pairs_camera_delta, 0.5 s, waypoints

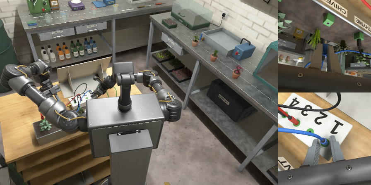R -353 15 1652, -69 43 58, 19 -67 72, 24. L -523 78 1407, 44 86 25, 65 -50 58, 11. Base. Camera 1257, 7 -72 -69

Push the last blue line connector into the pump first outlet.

R: position x=+8 y=-3 z=-6 rotation rx=+0.0 ry=+0.0 rz=-0.1 | L: position x=-1 y=+5 z=+5 grip=-11 | base forward=+0 left=+0 turn_left=+0.0
